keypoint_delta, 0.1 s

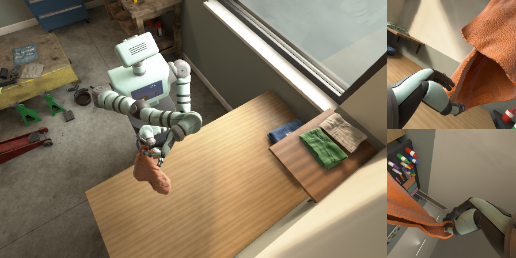R -154 697 289, -98 16 -7, 5 -17 -98, 0, tips 11 31 105, 21 42 105, 1 42 106. L -193 1072 364, -22 22 -95, -96 10 25, 41, tips 12 -13 105, 18 -66 105, 4 -66 106. Base. Camera 1342, 2 88 48, 100 -3 0

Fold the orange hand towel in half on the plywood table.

R500500500500500505500499496t504524490i495486493m502491495 L501501492509500496500501501t500500500i500500500m500500500 B500500500
